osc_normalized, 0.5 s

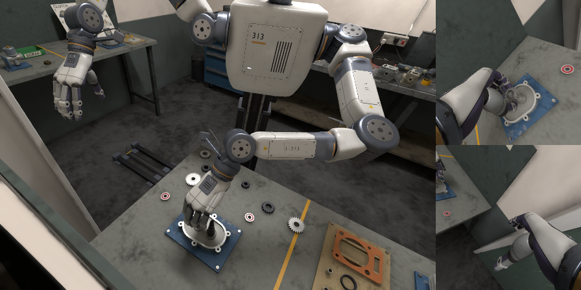R 389 -489 271, 0 0 -100, 100 0 0, 96, tips 15 -12 123, 21 106 124, 4 106 125, -13 107 122, -28 104 102. L 549 -122 92, 2 1 -100, -81 58 -1, 34, tips 15 -22 125, 21 -72 126, 4 -70 125, -12 -66 122, -28 -68 109. Base. Camera 843 -54 607, -74 -9 -66, -18 98 7

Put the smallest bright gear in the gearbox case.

[0.000, 0.000, 0.000, 0.000, 0.000, 0.000, -1.00, 0.000, 0.000, 0.000, 0.000, 0.000, 0.000, 0.000, 0.000, 0.000, 0.000, 0.000, 0.000, 0.000, 0.000, 0.000, 0.002, -0.001, -0.265, 0.000, 0.000, 0.000, 0.60, -0.010, -0.001, -0.005, 0.000, 0.000, 0.000, 0.000, 0.000, 0.000, 0.000, 0.000, 0.000, 0.000, 0.000, 0.000, 0.000, 0.000, 0.000]
